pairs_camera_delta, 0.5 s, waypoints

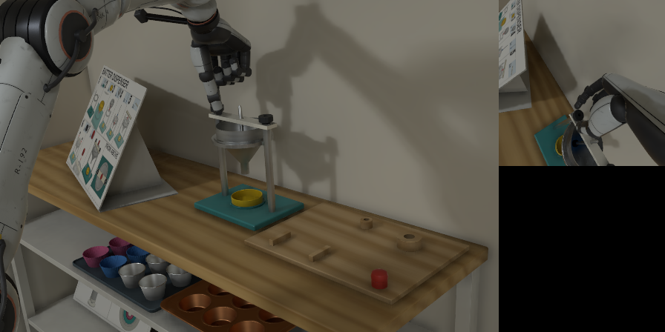R -71 -139 1346, 8 94 33, 29 -34 90, 13, tips 9 42 177, 35 88 179, 10 63 100, -14 58 89, -31 58 80. Camera 539, -8 -94 -33

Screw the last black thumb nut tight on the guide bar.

position x=+1 y=+0 z=+0 grip=-13 thumb thumb_x=+7 thumb_y=+20 thumb_z=-2 index index_x=-3 index_y=-22 index_z=-5 middle middle_x=+0 middle_y=+0 middle_z=+0 ring ring_x=+0 ring_y=+0 ring_z=+0 little little_x=+0 little_y=+0 little_z=+0
